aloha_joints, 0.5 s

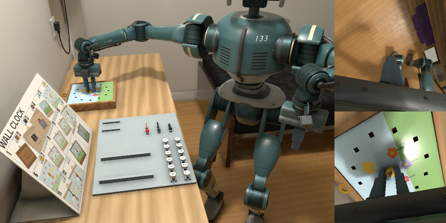R joints 114 105 -113 85 -97 90 136, 271 -652 52, 0 0 -100, -42 91 0, 19. L joints 96 59 -86 111 97 -98 -132, 421 260 147, -1 0 -100, -8 -100 0, 0. Torso joints 319. Base. Camera 1197 288 690, -74 -43 -52, -48 87 -3
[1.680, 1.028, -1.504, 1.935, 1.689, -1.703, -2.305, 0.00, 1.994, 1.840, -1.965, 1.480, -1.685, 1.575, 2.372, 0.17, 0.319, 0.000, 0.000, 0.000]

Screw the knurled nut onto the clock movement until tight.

[1.680, 1.028, -1.505, 1.935, 1.689, -1.702, -2.305, 0.00, 1.975, 1.840, -1.953, 1.484, -1.681, 1.565, 2.618, 0.00, 0.319, 0.000, 0.000, 0.000]
